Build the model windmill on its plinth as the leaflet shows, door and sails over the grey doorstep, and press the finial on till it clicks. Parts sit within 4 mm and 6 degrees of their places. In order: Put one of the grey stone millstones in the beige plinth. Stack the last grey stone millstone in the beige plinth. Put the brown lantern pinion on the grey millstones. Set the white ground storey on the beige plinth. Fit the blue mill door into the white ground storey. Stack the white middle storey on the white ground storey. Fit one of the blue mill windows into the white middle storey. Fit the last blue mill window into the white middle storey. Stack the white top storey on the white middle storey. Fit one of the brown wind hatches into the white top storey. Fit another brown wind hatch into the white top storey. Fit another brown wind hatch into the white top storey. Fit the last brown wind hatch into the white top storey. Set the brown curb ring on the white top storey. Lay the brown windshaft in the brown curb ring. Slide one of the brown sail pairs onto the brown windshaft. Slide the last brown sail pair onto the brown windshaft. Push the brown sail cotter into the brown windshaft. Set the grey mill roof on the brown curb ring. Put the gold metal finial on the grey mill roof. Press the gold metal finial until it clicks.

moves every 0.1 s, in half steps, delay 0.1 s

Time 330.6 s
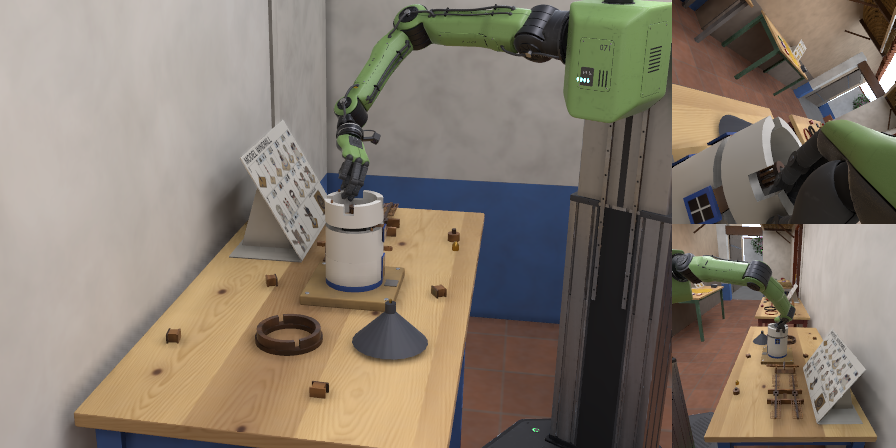C519 R505655740469588466534477409009t515533624i523557625m506558625r490543556e548570816

hold
R501500498
R501500498502500501500
R501502496
R503502497501500502500
hold
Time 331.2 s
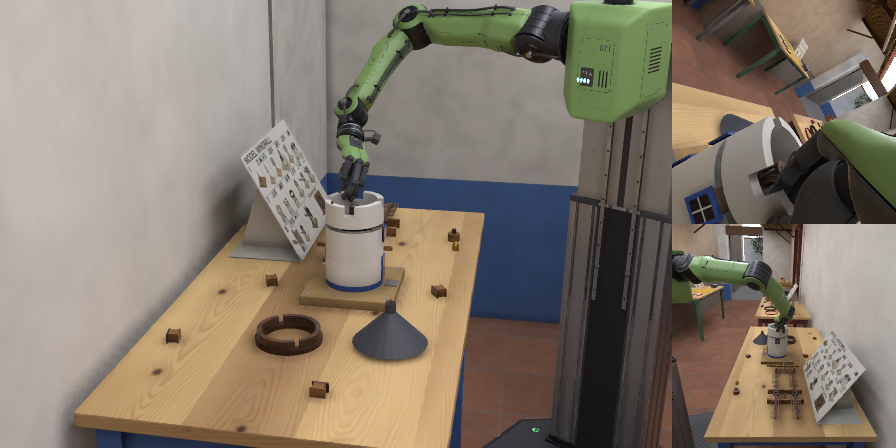C519 R505655740468589466534478409009t515533624i523557625m506558625r490543556e548570816

hold
hold
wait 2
R500498500499502498500
hold
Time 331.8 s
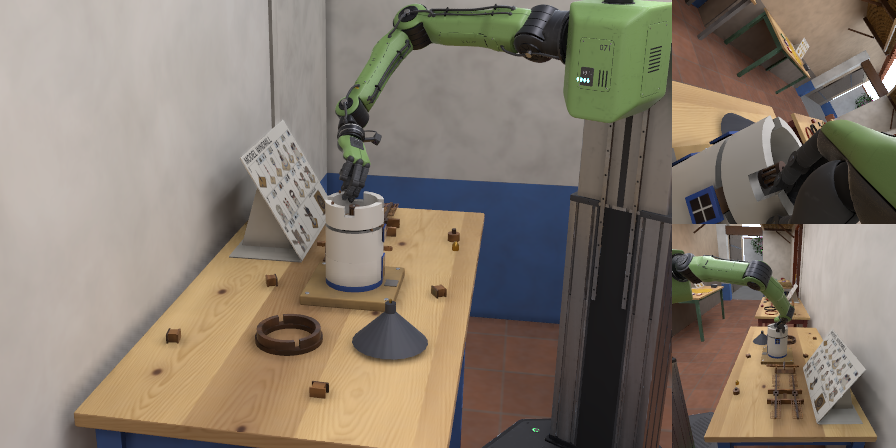C519 R505655740468589467534478409009t515533624i523557625m506558625r490543556e548570816

R500498500499502498500
hold
R500500500498500499500
hold
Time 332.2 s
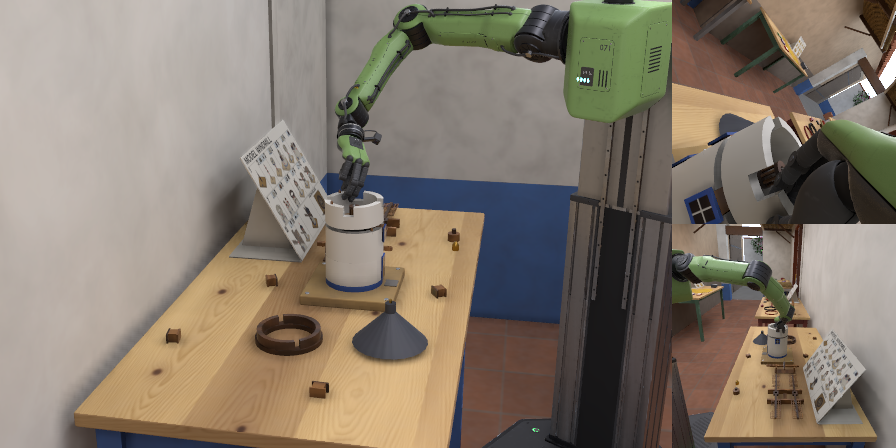C519 R505655740469589467533477408009t515533624i523557625m506558625r490543556e548570816

hold
hold
R501502498
R501508498
R500510500
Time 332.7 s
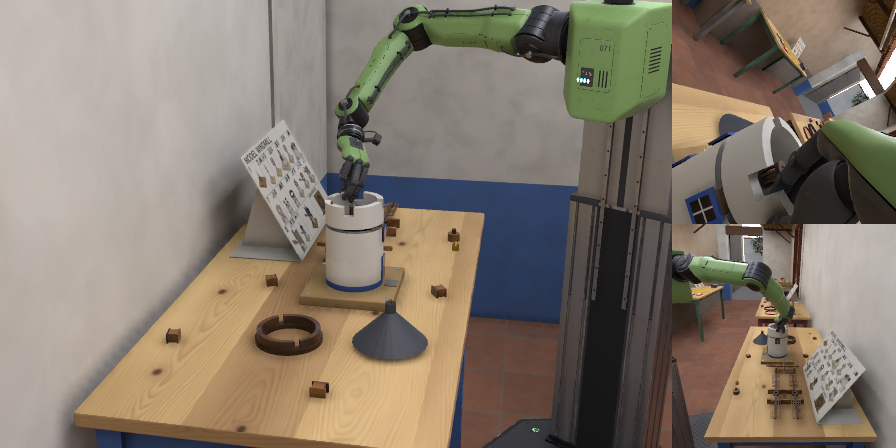C519 R505656740469589466533477408009t515533624i523557625m506558625r490543556e548571816

R500506500
hold
hold
R501500498500500500500
R501502498501500502500
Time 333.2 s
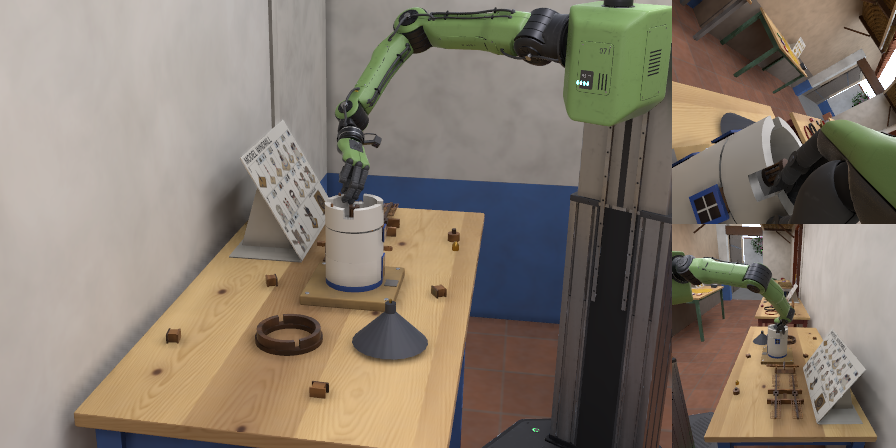C519 R505657740469589466533477408009t515533624i523557625m506558625r490543556e548572816

R500502500
R502502501i499491496m499488493
hold
hold
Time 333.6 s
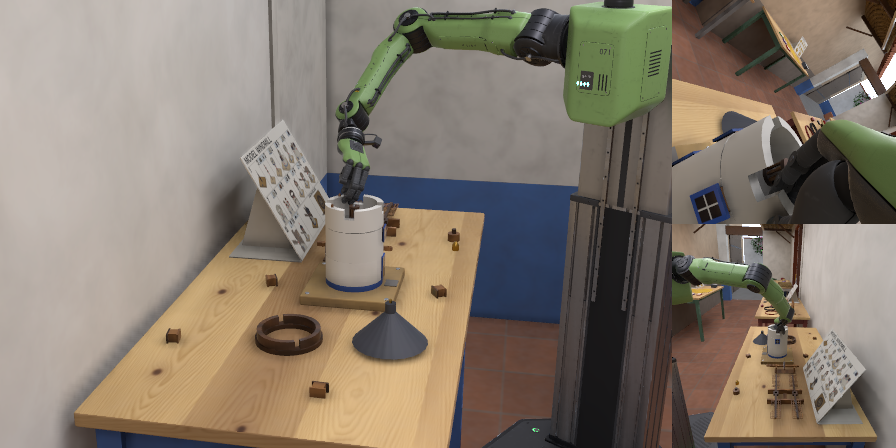C519 R505657740467589467533478408009t515533624i523557625m506558625r490543556e548572816

hold
R500502500499500502500t501509498i499496499m500494498
Rt500499500i499500500m500499500
Rt500498500i500501500m500501500
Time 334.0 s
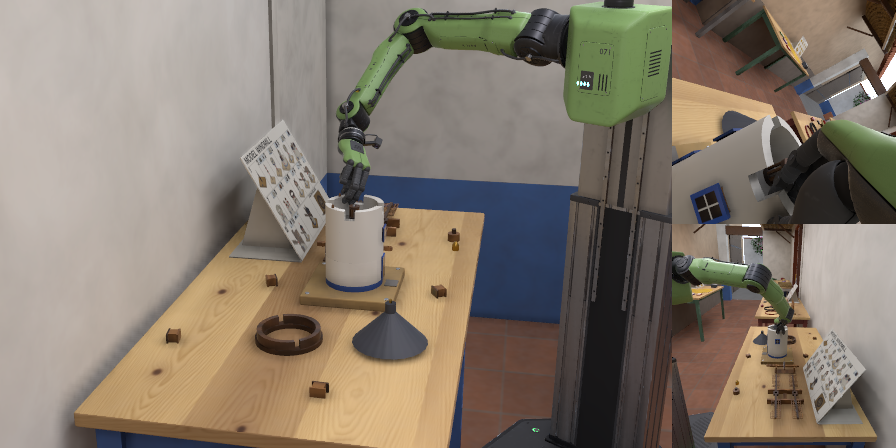C519 R505657740467588467533478408010t515533624i524558625m507558625r490543556e548572816

Rt500498500i500503500m500503500
Rt500497500i500504500m500504500
Rt501493500i500509500m500509500r500499502
Ri500509500r500499505
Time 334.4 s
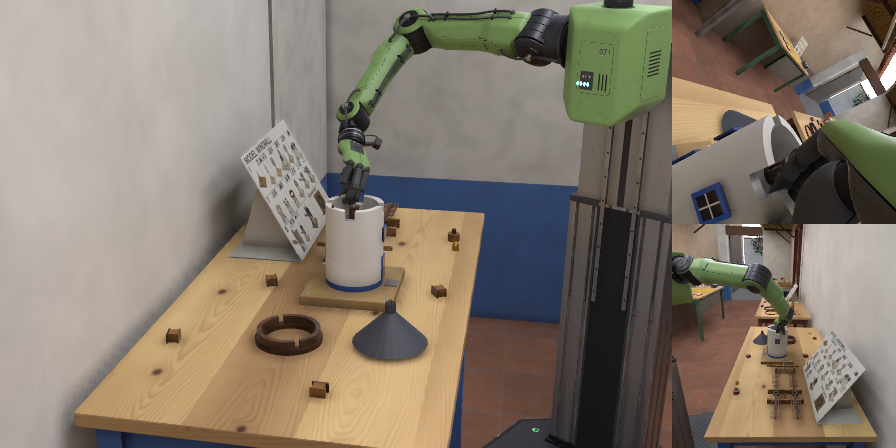C519 R505658740467588467533478408017t514529624i524561625m507562625r490543556e549573816

Rr500499505
Rt500499500r500499506
Rr500499505
Rr500499504
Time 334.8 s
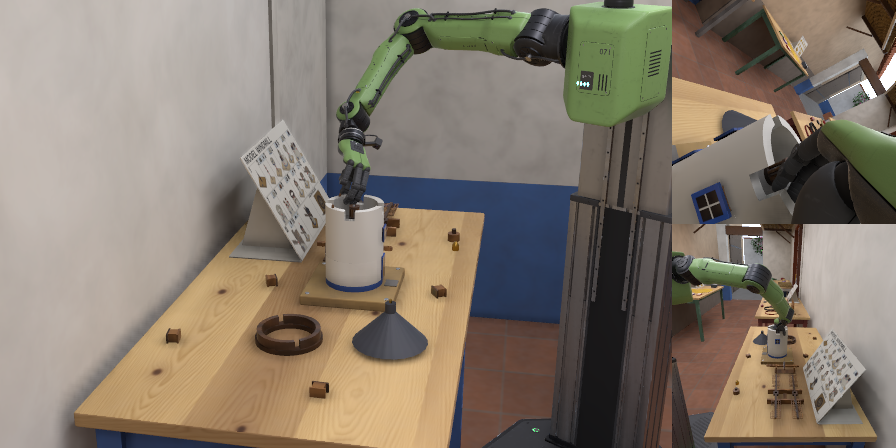C519 R505658740467588467533478408030t515524624i524569625m507569625r490541563e549573816

hold
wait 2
R500498500501500498500
R500494500499498498500
R501490502497494495500
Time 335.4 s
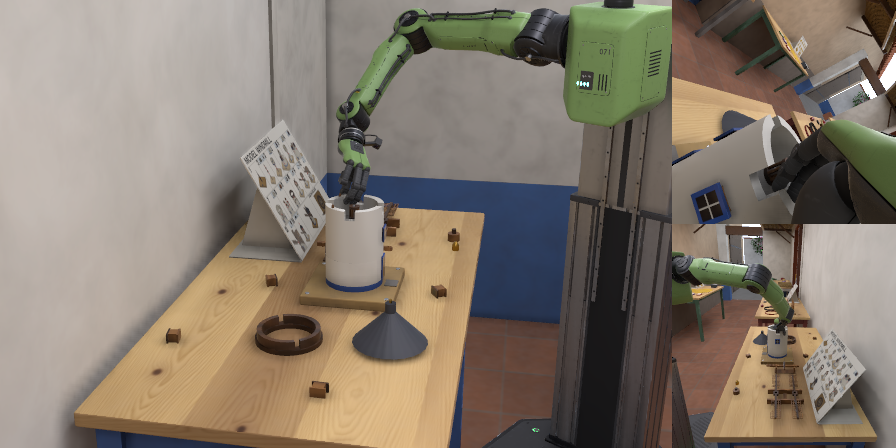C519 R505658740467588467533478408030t515524624i524569625m507569625r490540565e548572816

R501484504496492491500
R501480504496490491500
R500478506496490491500
R501484504498492493500
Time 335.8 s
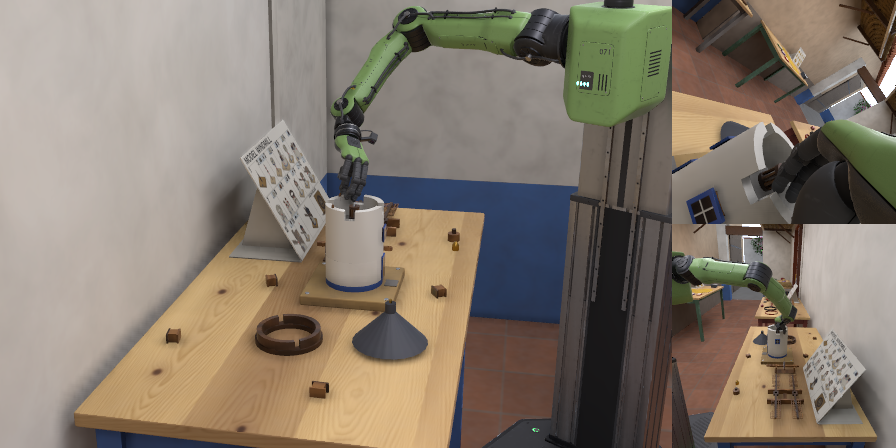C519 R505655741474589463537474411030t515524624i524569625m507569625r490540565e548571815

R501492502
hold
hold
hold
Rt500496501i500506502m499497498
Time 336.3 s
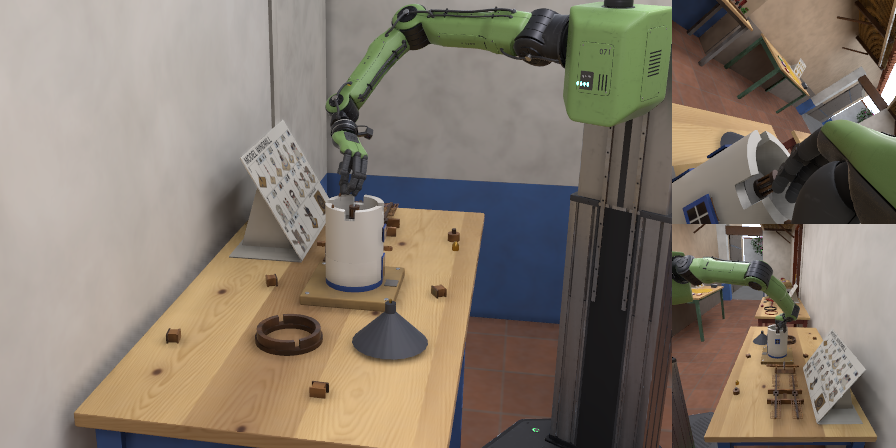C519 R505652741478590461539472412030t515524624i524569625m507569625r490540565e547570814

Rt500485502i498517502m498484486
Rt500473500i495528500m499476469
Rt500469498i495529497m500479460
Rt500477497i494520496m501492469
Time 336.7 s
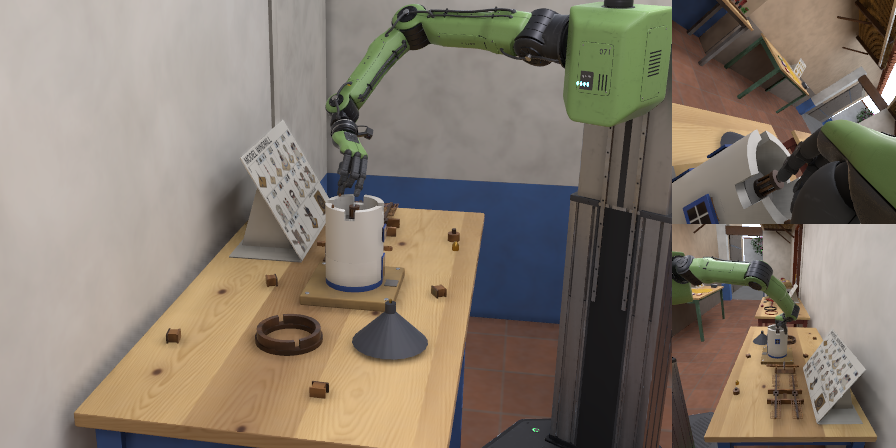C519 R505652741478590461539472412050t515505626i521592627m505548602r490540566e547570814

Rm501500482
Ri497502499m501500491
hold
Rm500499497
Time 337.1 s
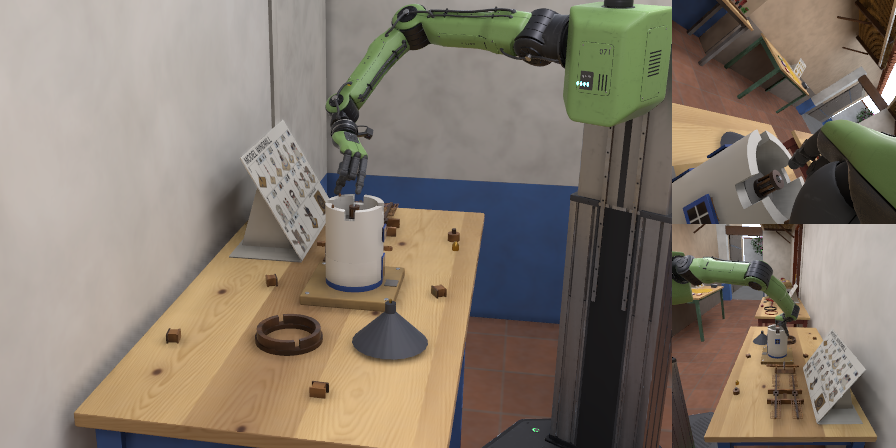C519 R505653741478590461539472412072t515488623i516606624m506544576r490540565e547570814

Rt500505501i500496501
R496488499499498498500t500514502i500484502
R490472497497496495500t500516501i500483501
R488456490496492493500t500513500i500487500
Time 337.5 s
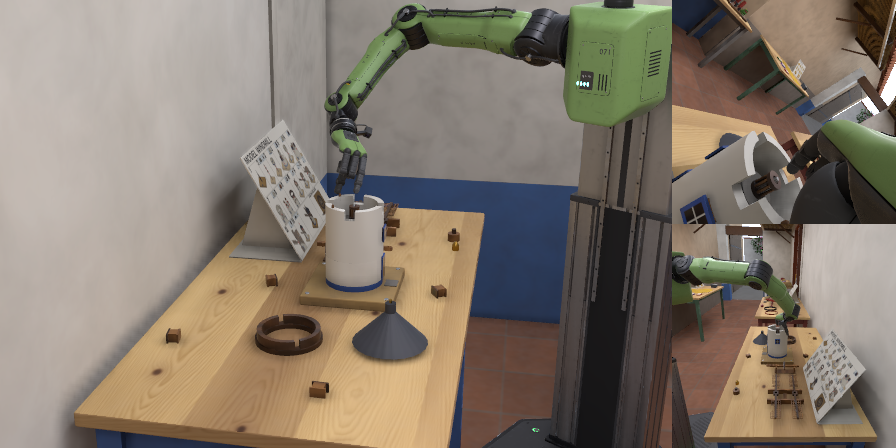C519 R505651741479590461540471413057t515497625i515595626m506544574r490540566e547569814

R494444486494490492500t500510500i500489500
R496450493494490490500t500512500i500487500
R497462503496492491500t500503500i500498500
R500480508t501512499i501490499m500500499r500500499
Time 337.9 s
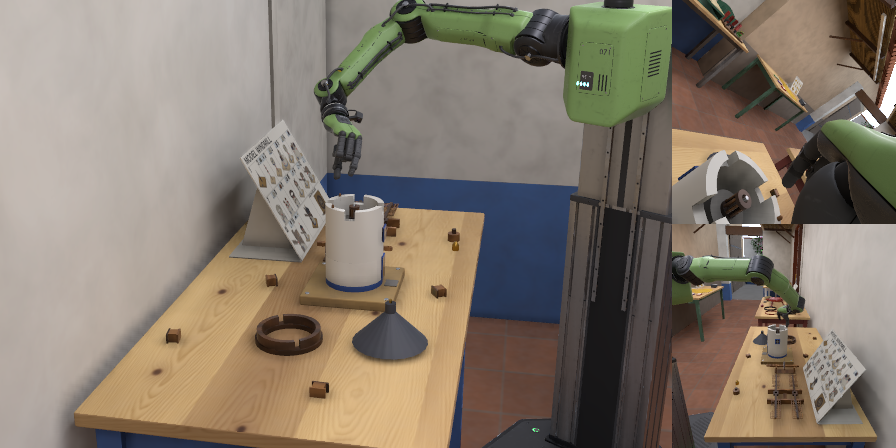C519 R503641739488589456543465417034t515512625i515579625m506544574r490540566e545565812

Rt500502500i500496500m500499500r500500501
R502500501t500503500m500500501
Rt499500500i500499500m500500501r500500501
Rt501514498i501487498m500500498r500500498
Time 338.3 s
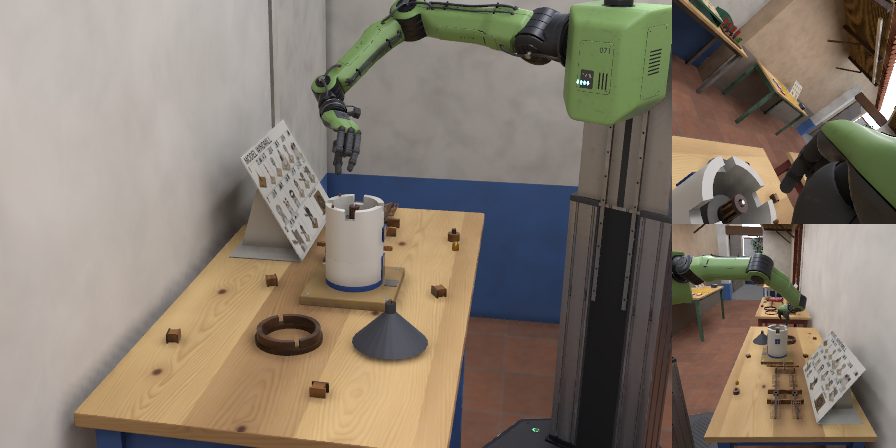C519 R503639740489589456544464417028t515516625i516575625m506543574r490540566e545564811

Rt500503500i499500500m500500499r500499500
R500500500500498500500 B502500500
Ri499507501m500500501r500500501 B512500500
B527500500
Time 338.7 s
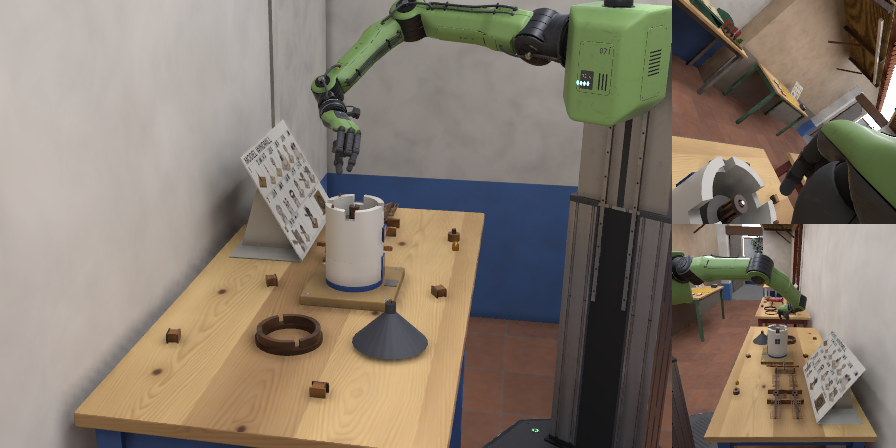C519 R503639740490589456545464418023t515521624i515573625m506543573r490540566e545564811

B542500496
B550499493
B551499493
B545499495
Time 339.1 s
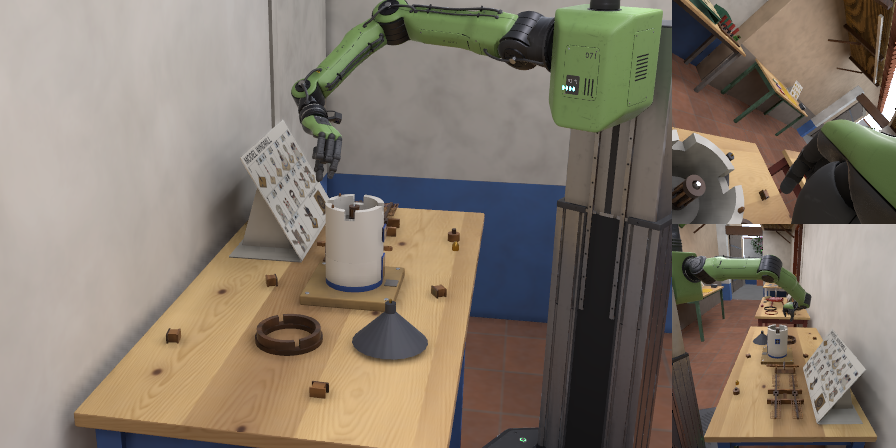C519 R490639725490589456545464418024t515519624i515574625m506543574r490540566e534564798

B532499497
B516499497
hold
hold
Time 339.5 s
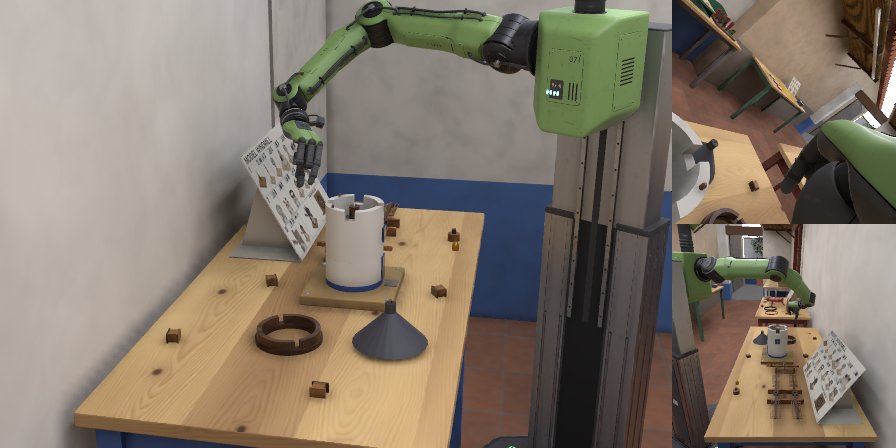C519 R482639718490589456544465417024t515519624i515574625m506543574r490540566e525564789

hold
hold
hold
hold
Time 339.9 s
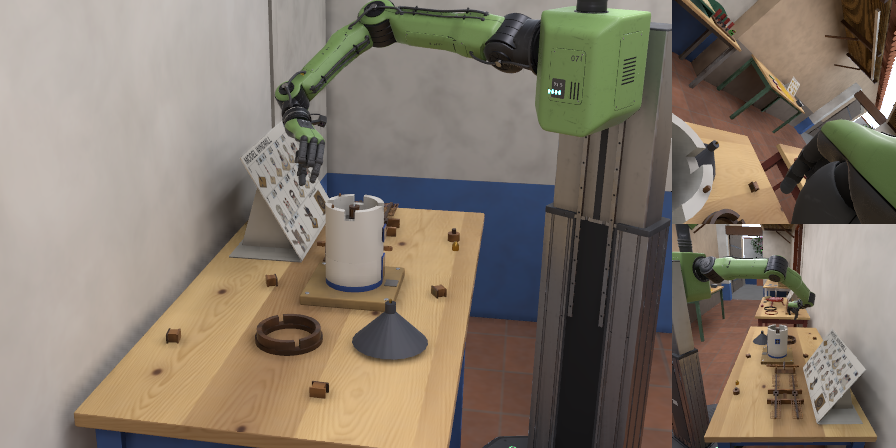C519 R483639718490589456544464418024t515519624i515574625m506543574r490540566e525564789

R502498501
hold
hold
B500500500
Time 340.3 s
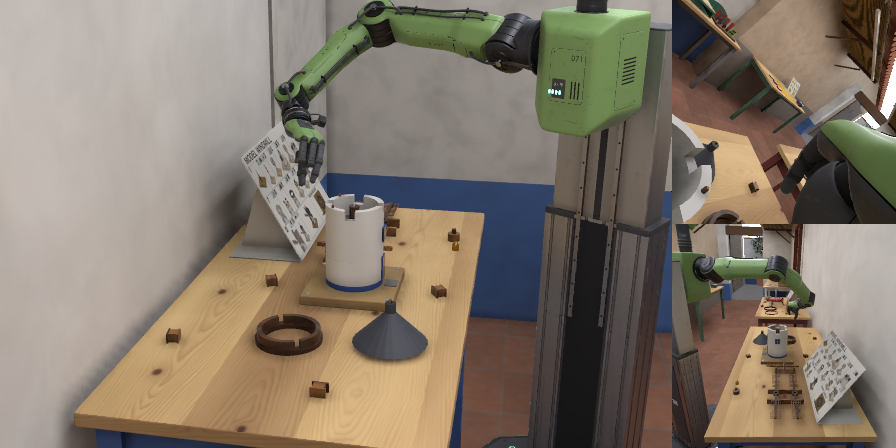C519 R483639718490589456544464418024t515519624i515574625m506543574r490540566e525564789

R501508498e500508500
R500522500e500522500
R500534500e500536500
R500536500e500536500
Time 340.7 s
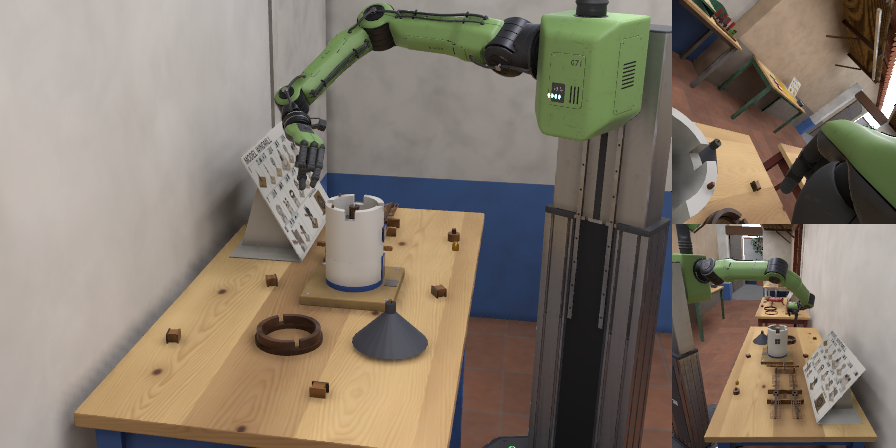C519 R483642718490589456544464418024t515519624i515574625m506543574r490540566e525566789

R498526499e500526500
R500510500
hold
hold
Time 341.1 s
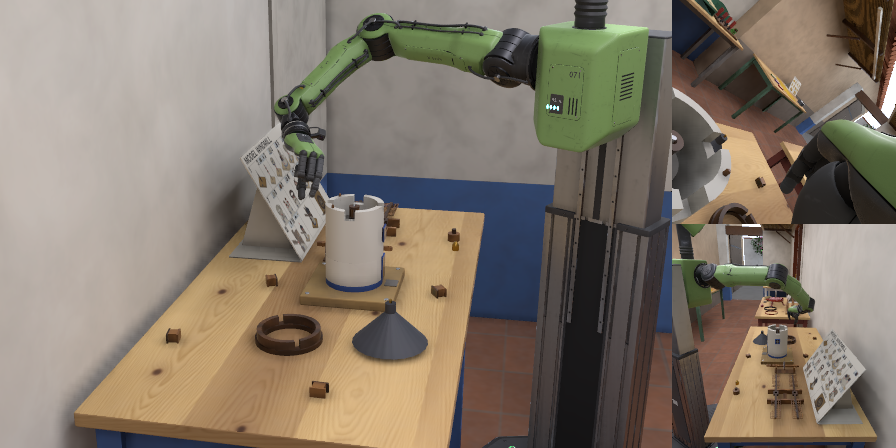C519 R483647718490589456544464418024t515519624i515574625m506543574r490540566e525572789

hold
hold
R501508498499508498500
R501518498497516495500
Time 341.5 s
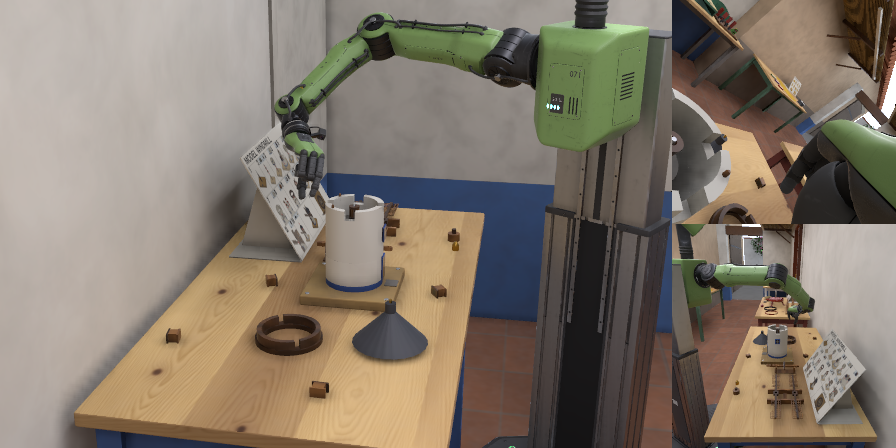C519 R483647718490589456544464418024t515519624i515574625m506543574r490540566e525572789

R501524496496524493500
R497528495494530490500
R494528492493532490500
R489526488490532491500
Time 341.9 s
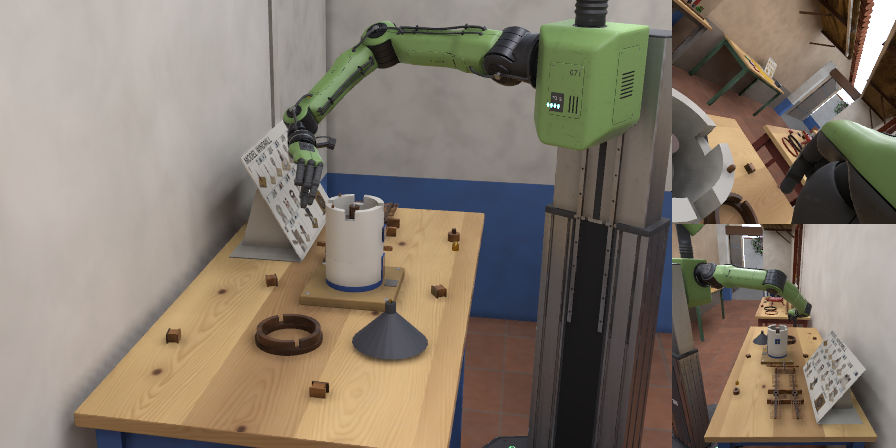C519 R482652717487588455525459412024t515519624i515574625m506543574r490540566e527577793

R488520484490534493500
R487516480488534492500
R488512476486532492500
R489510474485532494500
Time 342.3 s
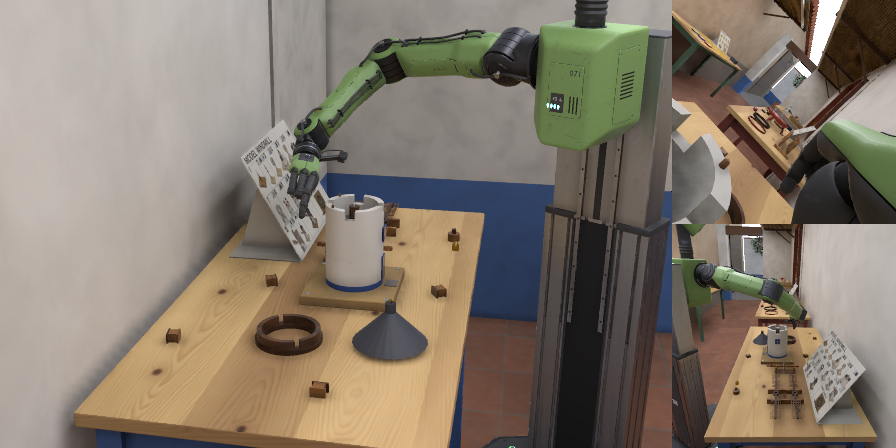C519 R480656713481586452500451413024t515519624i515574625m506543574r490540566e532588797

R490506468486532492500
R496504463486532492500
R504500457484530489500
R512496451483530487500
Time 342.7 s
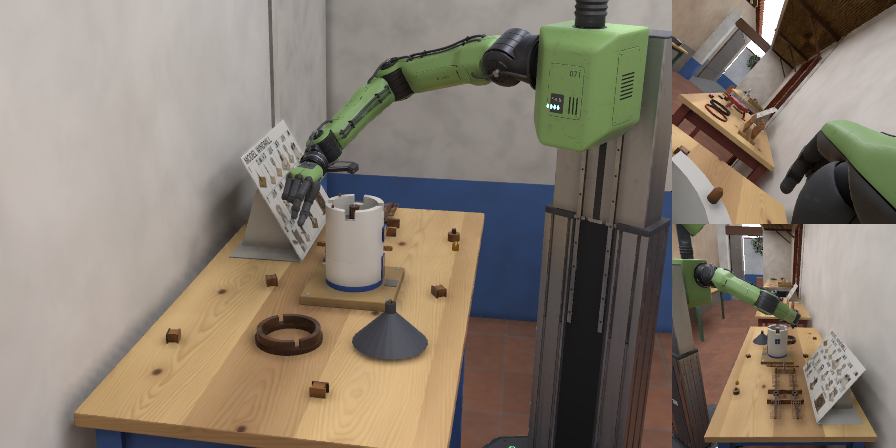C519 R478657706475582448477443421024t515519624i515574625m506543574r490540566e537599799

R526492445482528484500
R541492443482524482500
R564492443485520479500
R581494448486518475500
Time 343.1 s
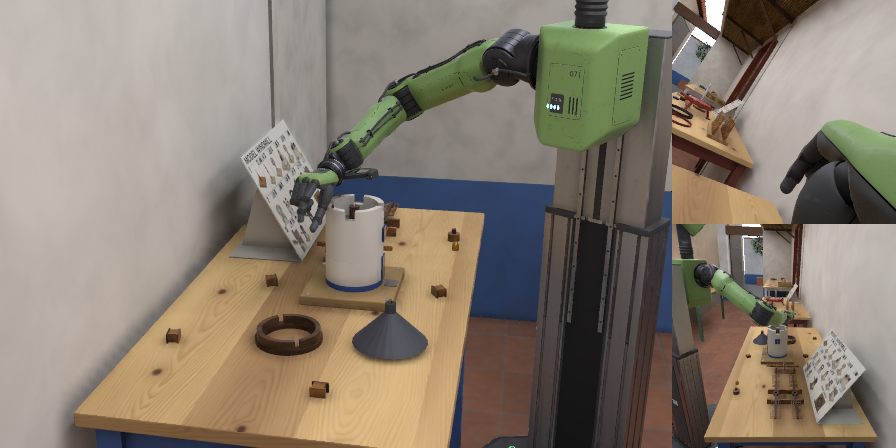C519 R485656695475578443455439436024t515519624i515574625m506543574r490540566e542612798

R593500460489512474500
R599504474493508475500
R601510487495506474500
R600516499497504472500
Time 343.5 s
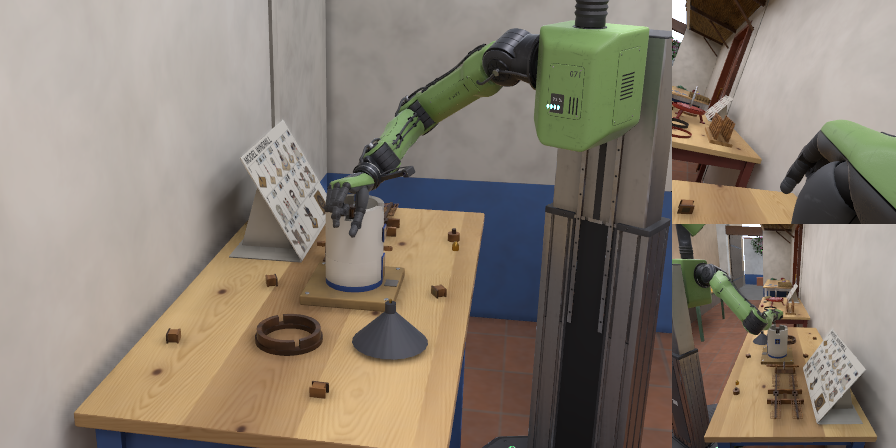C519 R506656687485578440438445444024t515519624i515574625m506543574r490540566e550621799

R597522509500504471500
R595528519502504471500
R592536528504506470500
R585542537507506469500
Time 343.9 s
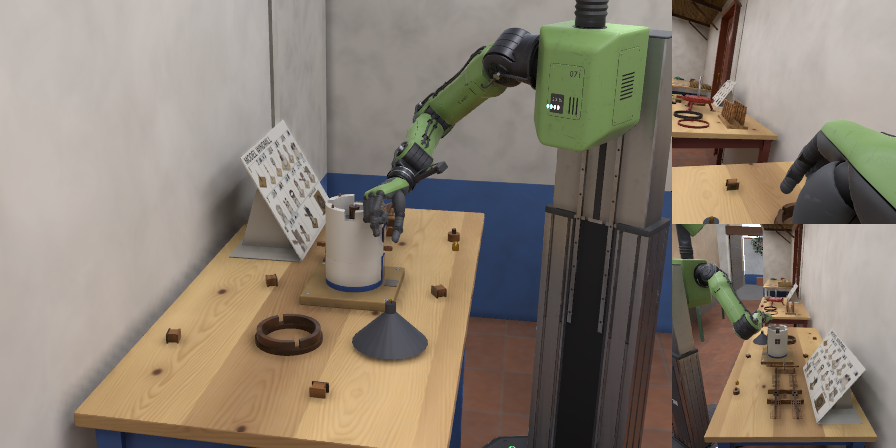C519 R527661690499580440425460447024t515519624i515574625m506543574r490540566e561625803

R577550545509508469500
R569556549510510472500
R561562555511512474500
R554564559513512475500
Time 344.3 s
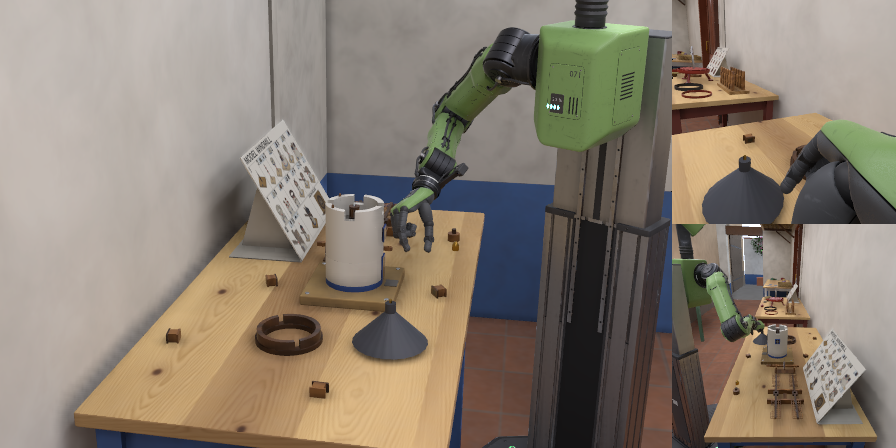C519 R544673700512583446415480451024t515519624i515574625m506543574r490540566e574624809

R548566564513512477500
R542566564514512479500
R537562560513512483500
R532554555512510487500
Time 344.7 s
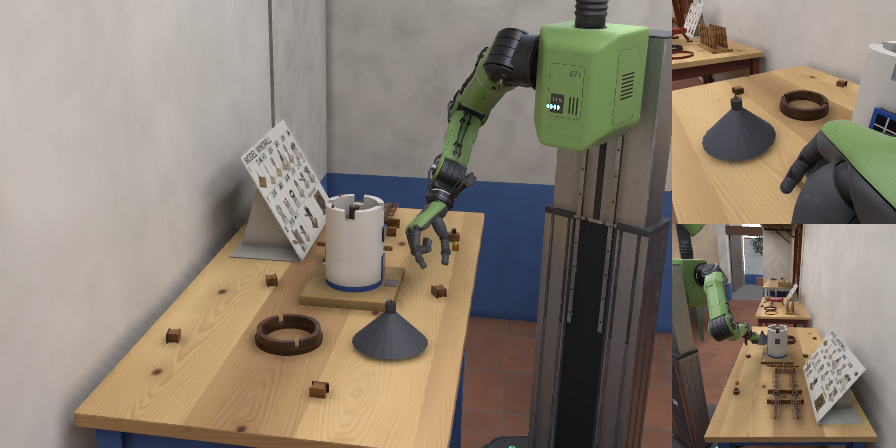C519 R554687714521585453409499458024t515519624i515574625m506543574r490540566e585621813

R525542543509508490500
R517526530506506493500
R508514517
hold
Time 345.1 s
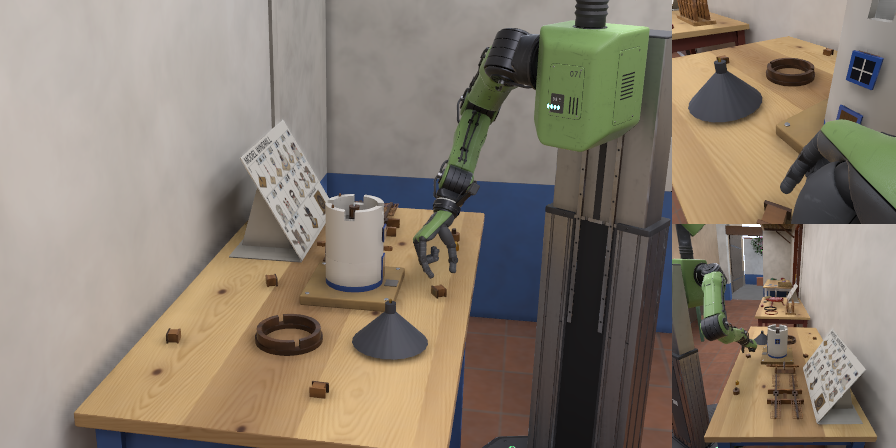C519 R558695722525586456407508464024t515519624i515574625m506543574r490540566e591620815

hold
R500498500500500500500
hold
hold
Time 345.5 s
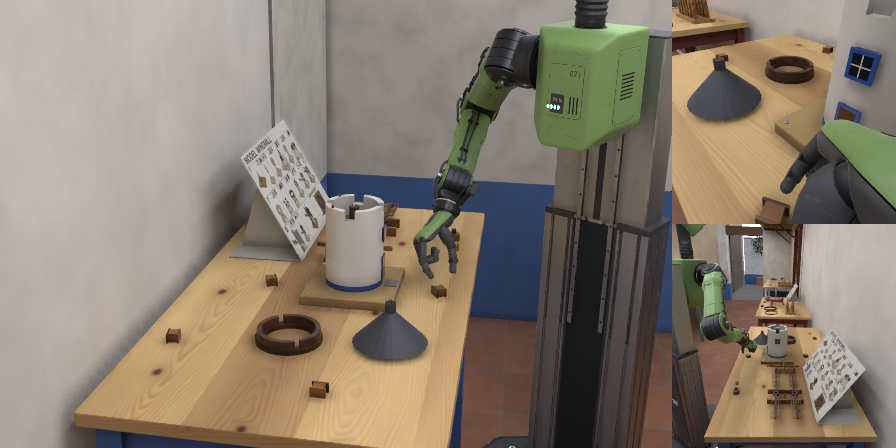C519 R558695723525586456407508464024t515519624i515574625m506543574r490540566e591619815

R497506495499502502500
R496512491498502506500
R494518484498504508500
R493524481497504510500
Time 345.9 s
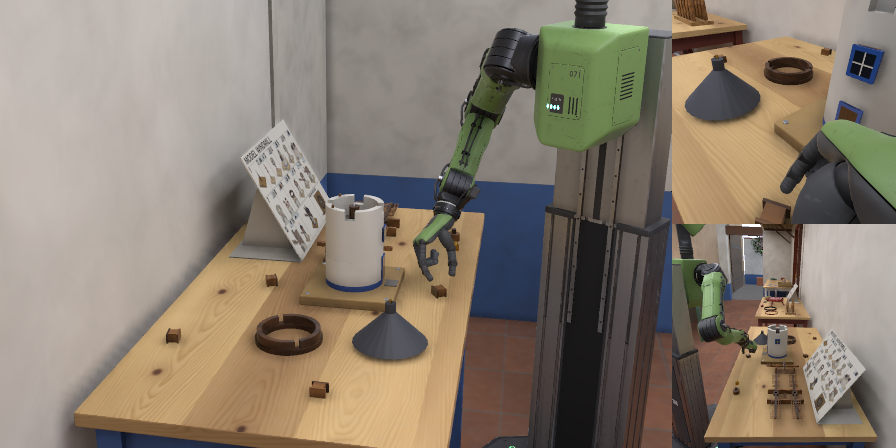C519 R558697721522587455407505465024t515519624i515574625m506543574r490540566e594621814

R497528489498504508500
R500528494498502506500
R501522498
R500514500499502502500
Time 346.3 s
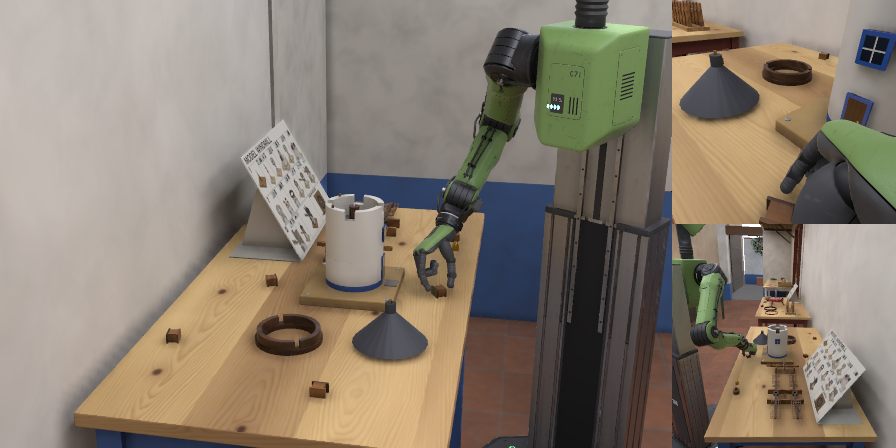C519 R557703719516587454406500467024t515519624i515574625m506543574r490540566e603629809

hold
R500502500
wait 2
Rt500505500i500496500
Rt500506500i500495500
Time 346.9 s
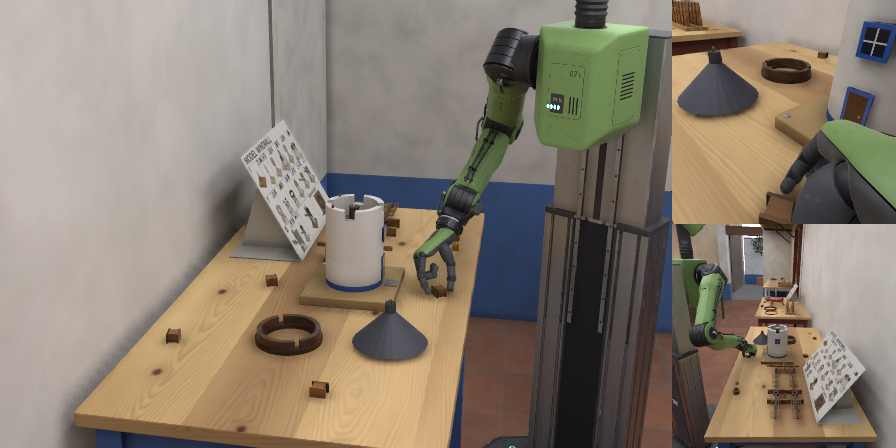C519 R557704719516587453406500467024t515519624i515574625m506543574r490540566e605630807

Rt500506500i500495500
Rt500505500i500495500
Rt500504500i500495500
Rt500504500i500495500
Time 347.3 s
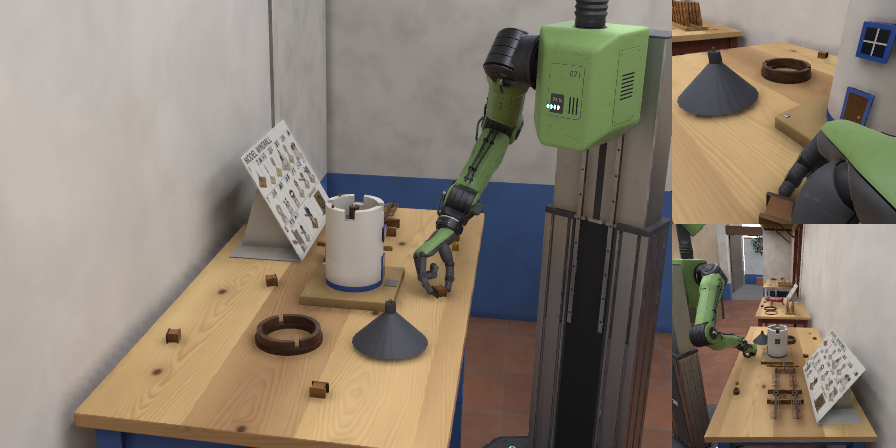C519 R557704719516587453406500467014t515527625i515568626m506543574r490540566e605630807

Rt500505500i500495500
Rt500500499i500499500
Rt500504499i500495499r500500499
Rt500508497i501491497m500500497r500500497
Rt501512497i502488496
